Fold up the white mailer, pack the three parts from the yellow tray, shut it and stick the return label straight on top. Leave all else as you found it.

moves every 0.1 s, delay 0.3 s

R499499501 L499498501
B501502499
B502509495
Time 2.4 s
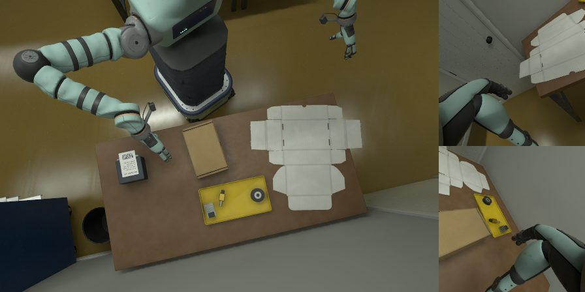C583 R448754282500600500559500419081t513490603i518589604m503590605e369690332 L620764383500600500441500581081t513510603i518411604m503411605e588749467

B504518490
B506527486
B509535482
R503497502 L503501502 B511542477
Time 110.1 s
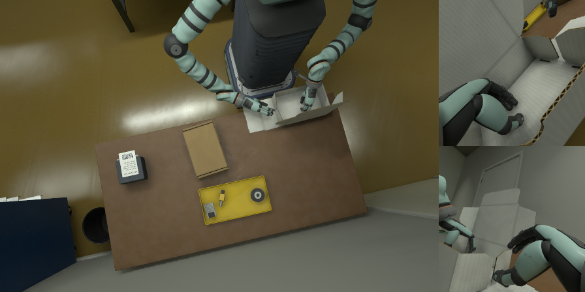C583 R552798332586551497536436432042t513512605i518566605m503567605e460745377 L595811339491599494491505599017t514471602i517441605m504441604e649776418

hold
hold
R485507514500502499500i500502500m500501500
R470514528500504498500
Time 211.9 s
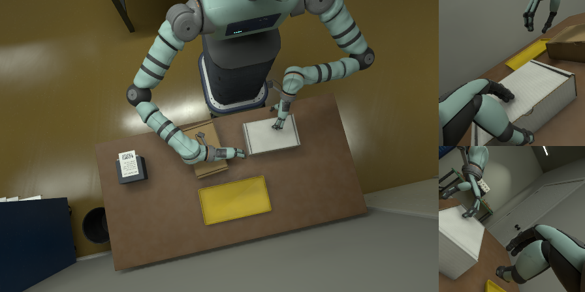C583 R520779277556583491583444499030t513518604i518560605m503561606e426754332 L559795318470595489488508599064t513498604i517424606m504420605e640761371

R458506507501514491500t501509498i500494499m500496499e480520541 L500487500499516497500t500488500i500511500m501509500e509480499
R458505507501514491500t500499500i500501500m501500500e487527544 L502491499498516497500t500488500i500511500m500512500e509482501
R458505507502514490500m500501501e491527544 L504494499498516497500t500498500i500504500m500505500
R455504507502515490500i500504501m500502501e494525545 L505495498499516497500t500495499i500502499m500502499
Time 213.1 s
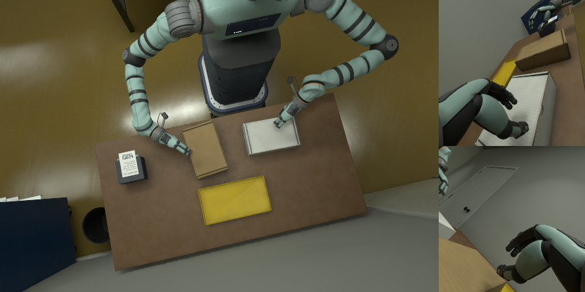C583 R466784283568560459543421456026t513520604i518559605m503559606e414777381 L563785316480598500551511585032t513483604i517438605m503438605e649739371

R452502507502514491500e514512512 L514497493498516496500
R454502507502513491500e512509509 L516497492498517497500
R457502507501512492500e510508505 L517497491498517497500
R462503506501510493500e509507500 L518497491498517496500
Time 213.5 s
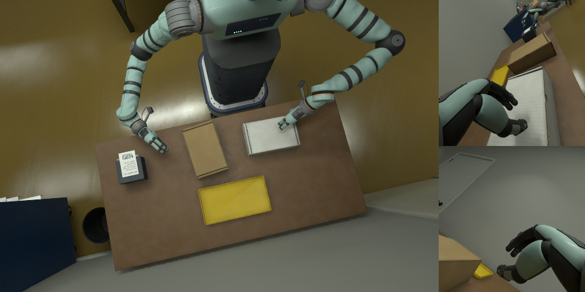C583 R443784286566553447523418447026t513520604i518559605m503559606e420783391 L568784313485599502569509571028t513481604i517440605m504440605e651732371

R466505504501508495500e506504496 L519498491499517496500
R468507504501505497500e505504491 L520498490499516497500
R470509504500503498500e503503487 L520499490498516497500
R473511503500503498500e503503485 L519498491498515497500
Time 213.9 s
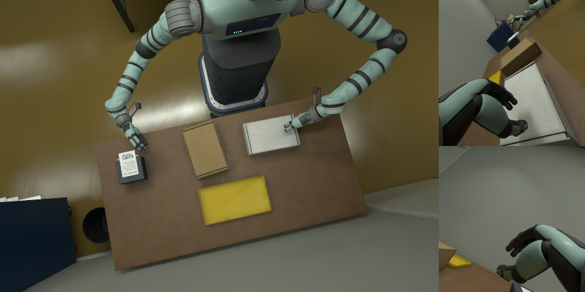C583 R423786288561547436503418443026t513520604i518559605m503559606e424786394 L576784309490600502586507551029t513482604i517439605m504440605e651731370

R475513504e502501485 L516498492498512497500
R478514504500502499500e502501484 L509499496499507498500
R481513503500502499500e502500484
R487510502e501499489 L501498501
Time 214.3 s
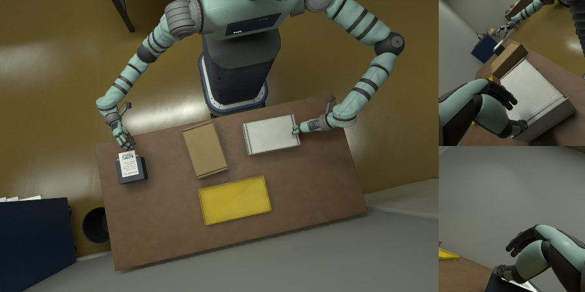C583 R410790290559544433496418443026t513520604i518559605m503559606e425788389 L585783304495600502596504529029t513482604i517439605m504440605e649732368

R494505502501501500500e500499494
R498500501e500500498
Re500500499
hold
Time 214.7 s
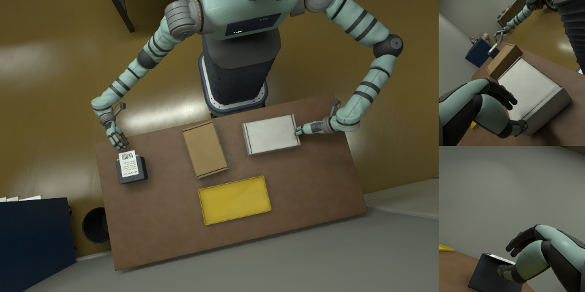C583 R401796291559543432494418443026t513520604i518559605m503559606e425788383 L587783303497600502597503522029t513482604i517439605m504440605e648732367

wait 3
R501498501 L501499501
L502499501
hold
hold
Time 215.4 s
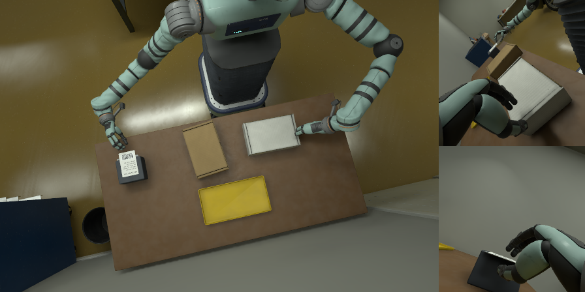C583 R401797291558544432494419442026t513520604i518559605m503559606e425788383 L587783303497600502597502523029t513482604i517439605m504440605e648732367

hold
R502498494 L500499501
R503499487
R503499485
R503499486
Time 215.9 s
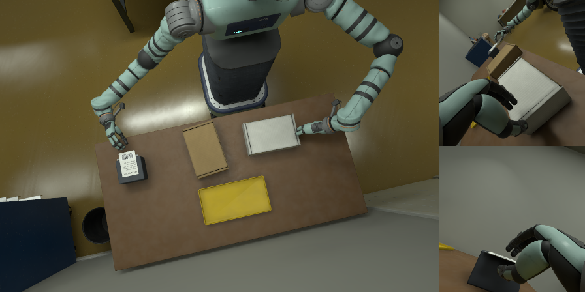C583 R401797291558544432494419442026t513520604i518559605m503559606e426788383 L588783303497600502597502523029t513482604i517439605m504440605e648732367

R503498488
R503498490t500502501i500498500m500497500
R502498494t500504501i500495500m500494500
R501498497t500504500
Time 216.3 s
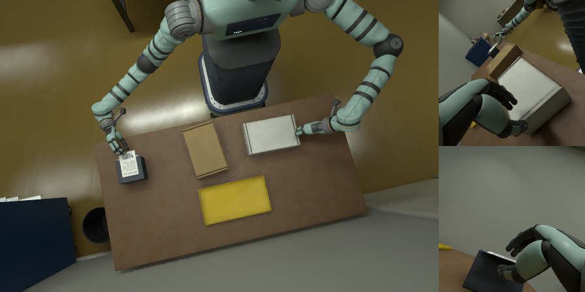C583 R402797284558544432494419442026t513520604i518559605m503559606e426787376 L588784303497600502597502523029t513482604i517439605m504440605e648732367

Rt500505500i500495500m500494500
Rt500506500i500495500m500494500
Ri500495500m500494500
Rt500505500i500495500m500499500
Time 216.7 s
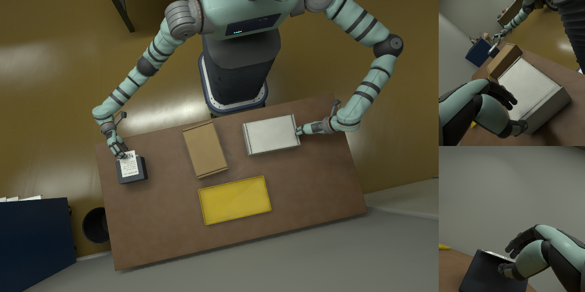C583 R403797281558544432494419442019t513523605i518555605m503554606e426786375 L588784303497600502597502523029t513482604i517439605m504440605e648732367

Rt500505500i500495500m500500499
Rt500506500i500495500
Rt500506500i500495500
Rt500506500i500495500
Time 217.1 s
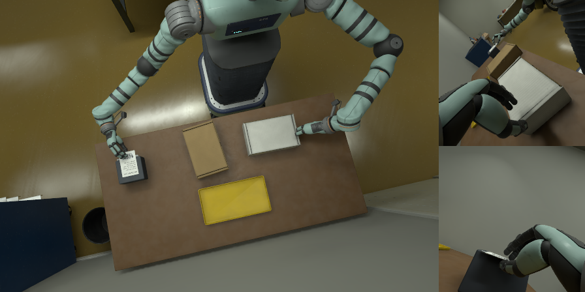C583 R402797281558544432494419442009t513529605i518550605m503551607e426786375 L588783303497600502597502523029t513482604i517439605m504440605e648732367

R501498500t500505498i500497499m500497499
Rt500510496i499494497m500495498
R501498500t501513494i499492495m500494498
R501494501
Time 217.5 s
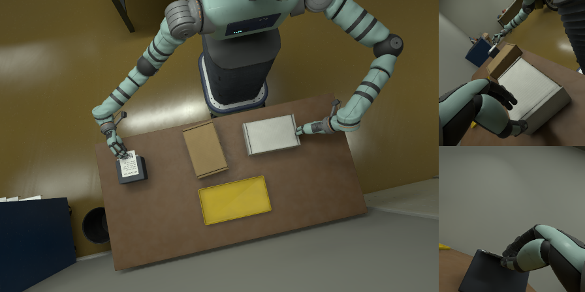C583 R402797281558544432494419442003t513533605i518545606m503552606e426786375 L588783303497600502597502523029t513482604i517439605m504440605e648732367

R500490502
R500485503t501510496
R500480504i499490496m500495498
R500476504t500504498i500493497m500497499
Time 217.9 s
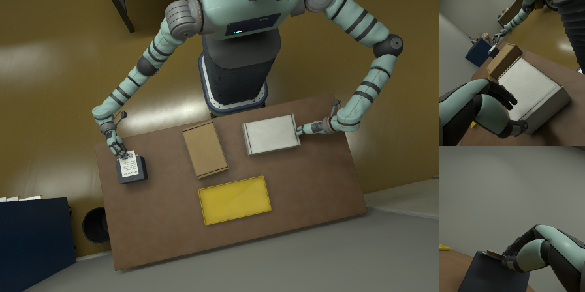C583 R403796281558544432494419442000t513536604i517544605m503550605e426786375 L588784303497600502597503523029t513482604i517439605m504440605e648732367

R500473503
R500469503t501505498m500499499
R500465504i499494498
R499460504
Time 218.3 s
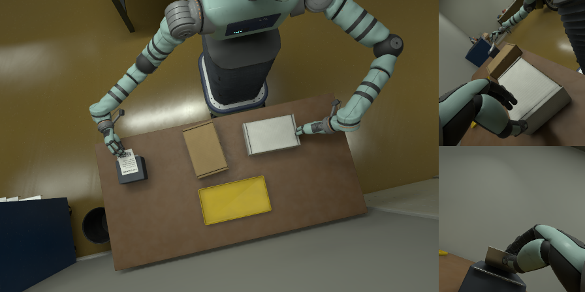C583 R402789282558544432494419442000t513537603i517545605m503548605e424786378 L588783303497600502597502523029t513482604i517439605m504440605e648732367

R499458504
R500465504499501500500
R501475503
R501485502
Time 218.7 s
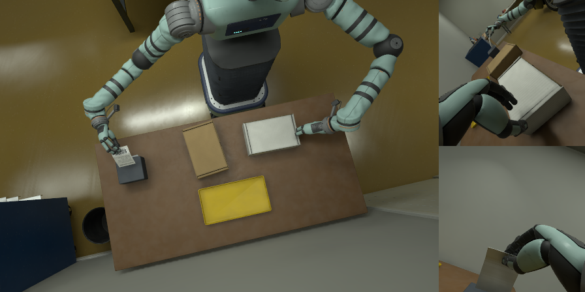C583 R402774283558545432494419442000t513536603i518544605m503548604e420783382 L588784303497600502597502523029t513482604i517439605m504440605e648732367

hold
hold
hold
B496500500
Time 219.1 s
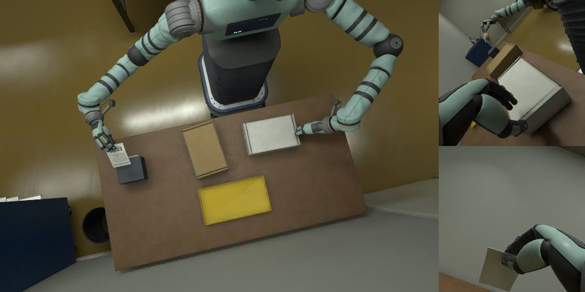C583 R402763284557544431493419442000t513536603i517544605m503548604e417781384 L588783303497600502597502523029t513482604i517439605m504440605e648732367

B484500501
B473500502
B471500502
B480500501
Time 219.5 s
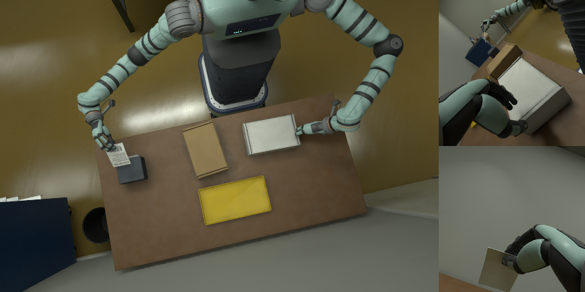C583 R402763284557544431493419442000t513536603i517544605m503548604e417781385 L587784303497600502597502523029t513482604i517439605m504440605e648732368

hold
hold
hold
hold
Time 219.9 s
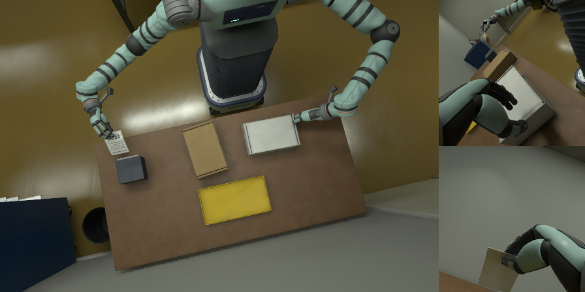C583 R400762297558543431493418443000t513536603i517544605m503548604e415781395 L585782316497600500597503523029t513482604i517439605m504440605e646732379

hold
hold
hold
hold
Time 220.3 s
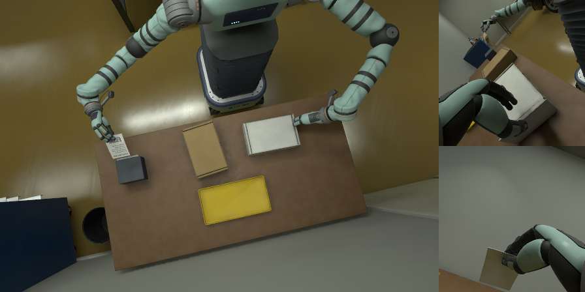C583 R401763293558544431494419442000t513536603i517544605m503548604e415781394 L586784313497600502597502523029t513482604i517439605m504440605e646732379

Ri500493497m501499500
hold
Re496496503
Re489489509
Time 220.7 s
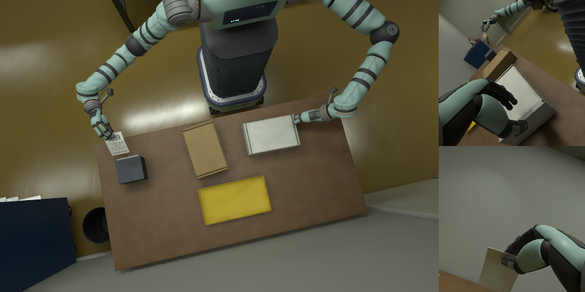C583 R400763294558544431493419442000t513536603i517544605m503548604e415781394 L586784314497600502597502523029t513482604i517439605m504440605e646732379

Re484484513
R509498502e490490513 L501499498
R530498503e503504515 L502499490
R547498504e510511517 L503499484
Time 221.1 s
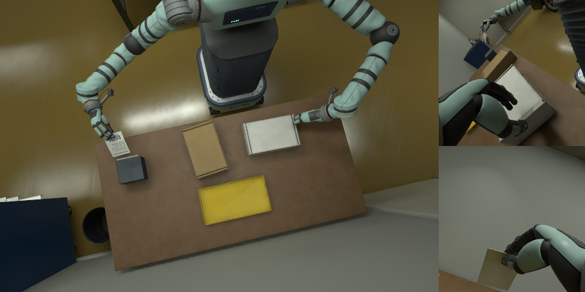C583 R400763294558544431493418442000t513536603i518544605m504548605e413778397 L586783314497600502597502523029t513482604i517439605m504440605e646732379

R554498505t501507498i499492497m500497499e511511517 L504499483
R555498506t501509497i499491496e510508515 L503498485
R554498507 L502498488
R553498506500500500500 L502498491
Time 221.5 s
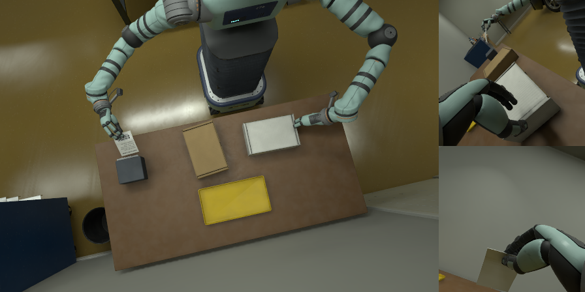C583 R412763295557544431493419442000t513536603i518544605m504548605e412778404 L586784310497600502597502523029t513482604i517439605m504440605e644733376

R553498505i498491496 L501498494
R553499505e488488502 L501499496
R554498505e469467493 L501499499
R554497505499499500500e454442475
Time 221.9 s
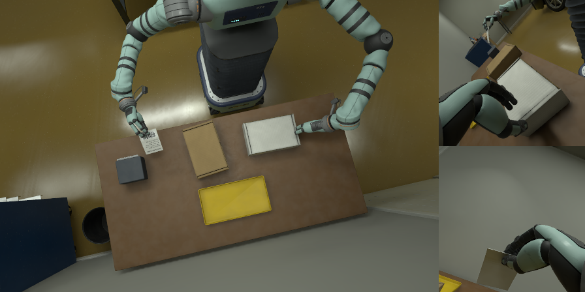C583 R436763297557544431493419442000t513536604i519543605m504548605e415780410 L587783304497600502597503523029t513482604i517439605m504440605e640734372

R554498506e463445460 L500498501500501500500
R552500506500501499500e484471455
R551500505e500494456
R552499505501500500500e510510459
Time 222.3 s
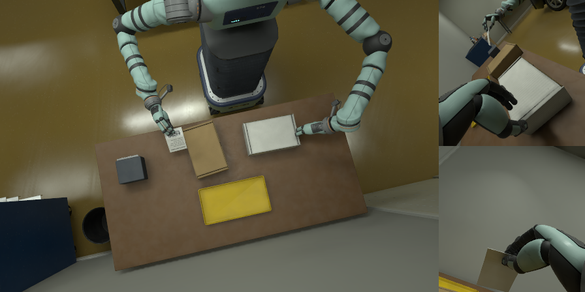C583 R460763299557544431494418443000t513536604i517543605m504548605e402765407 L588783302497600502597503523029t513482604i517439605m504440605e640734371

R553499506e519522461
R553500506e527531464
R552499505500500500500e535534467
R553499505e541535470
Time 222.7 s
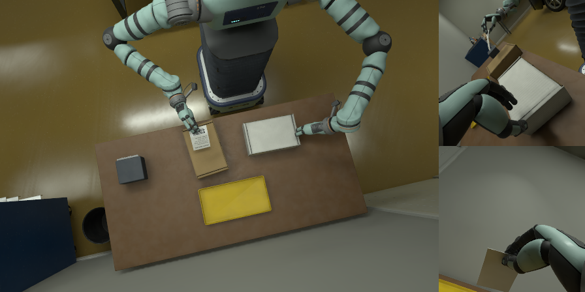C583 R483763301556544430492418443000t513536604i517543605m504548605e400760388 L587783302497600502597502522029t513482604i517439605m504440605e640734371

R553499505e546534474
R551500505e548531478
R548500505e548526483
R544500504
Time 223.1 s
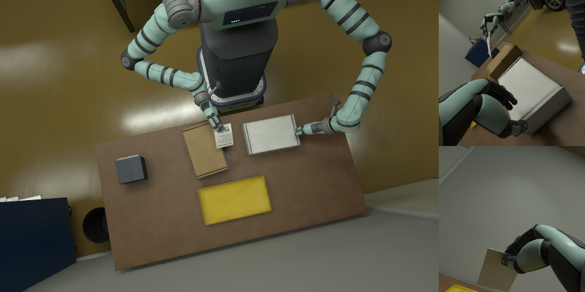C583 R506764303556544430492418443000t513536604i517543605m504548605e415775374 L587783302497600502597502522029t513482604i517439605m504440605e640734371

R541500504500500500500
R537501504
R534501503
R531502503t503507498i499492497
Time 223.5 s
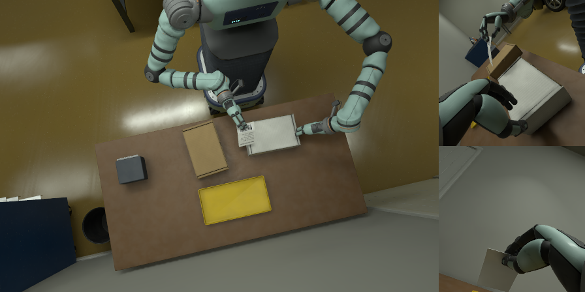C583 R530765304556544430492418443000t513536604i517543605m504548605e441789366 L588783302497600502597503522029t513482604i517439605m504440605e640734371

R527502504t503508497i499491496
R523502503t502505498i500493497
R519502503500500500500t502506498m500499499
R516503503500501500500
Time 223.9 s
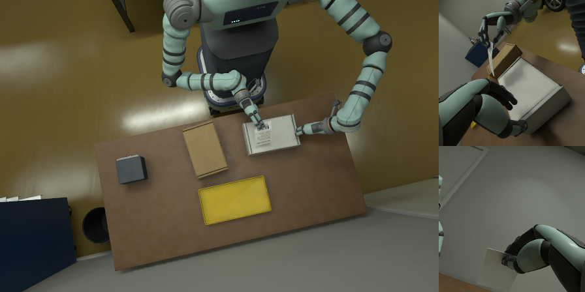C583 R543767305556544429492418443000t513536604i517543605m504548605e452792364 L588784302497600502597503522029t513482604i517439605m504440605e640734371

R513503502
R510503501
R506504501
R503507501
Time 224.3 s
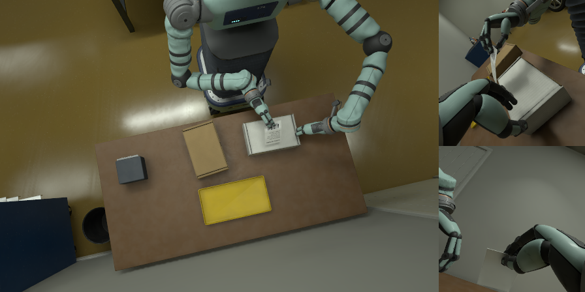C583 R553768306555544429492418443000t513535604i518543605m504548605e461793365 L588784302497600502597503522029t513482604i517439605m504440605e640734371

R501512501
R500516501
R499516501
R498516502
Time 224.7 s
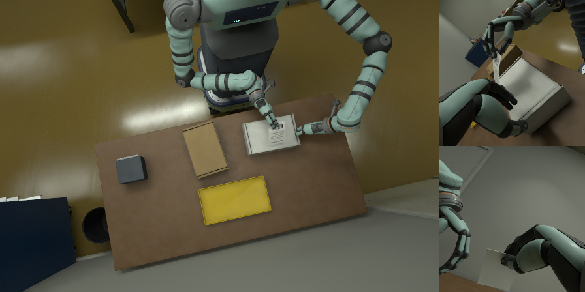C583 R556772306555544429492418443000t514535604i518543605m504548604e464794366 L588784302497600502597503522029t513482604i517439605m504440605e640734371

R498514503
R499512504
R498512507
R498512509
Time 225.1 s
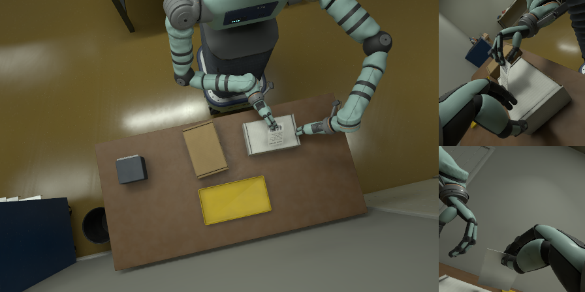C583 R556779307555544429492418443000t514535604i518543605m504548604e463795367 L588784302497600502597503522029t513482604i517439605m504440605e640734371

R498511508
R498510507
R498510506
R499507504
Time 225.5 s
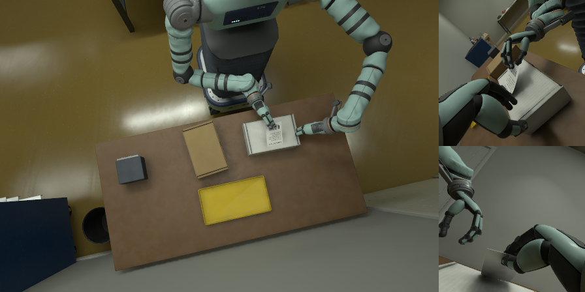C583 R556785309555544429492418443000t514535604i518543605m504548604e462796370 L588784302497600502597503522029t513482604i517439605m504440605e640734371

R499503502
hold
hold
hold
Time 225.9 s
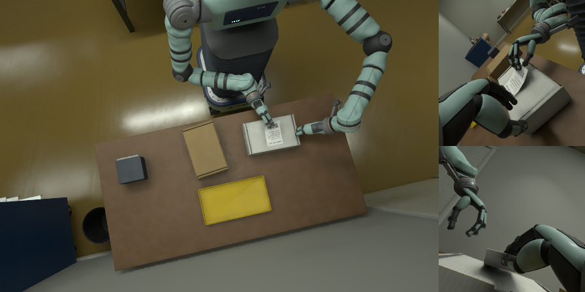C583 R555790311555544429492418443000t514535604i518543605m504548604e461797373 L588784302497600502597503522029t513482604i517439605m504440605e640734371

hold
L499498501
R499498500 L498498501
hold
L499498501
hold
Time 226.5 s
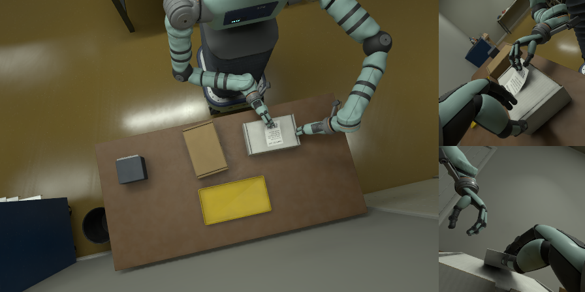C583 R555790311555544429492418443000t514535604i518543605m504548604e461797373 L588783302497600502597503522029t513482604i517439605m504440605e640734371

hold
L481502495
L463505489
L459506488
L462507489
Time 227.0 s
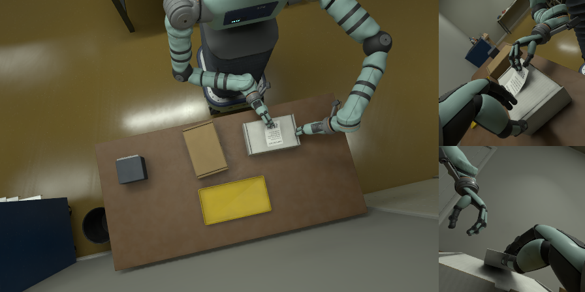C583 R555790311555544429492418443000t514535604i518543605m504548604e461797373 L587784302497600502597503522029t513482604i517439605m504440605e640734371

L468507491
L473507494
L477507496
L481508497
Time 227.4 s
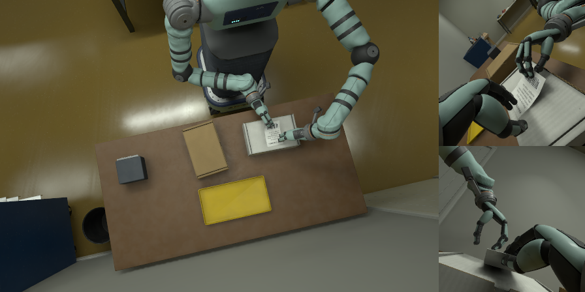C583 R555790311555544429492418443000t514535604i518543605m504548604e461797373 L570787296497600502598502522030t513482604i517439605m504440605e630737363

L486509498e489504494
L491509500e492503496
L496508500
L499507501
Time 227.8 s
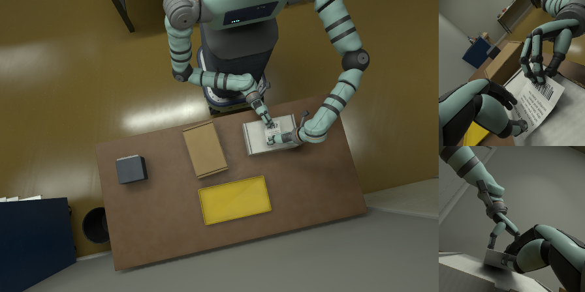C583 R555790311555544429492418443000t514535604i518543605m504548604e461797373 L560792294497600502597502522030t513482604i517439605m504440605e622740358

L500505502
Lt500498500i500501500
Rt502509497i499492496m500498499 L500505501500500500500t500493499i500504500m500502500
Rt503510496i499491496 Lt501488498i500507499m500503500
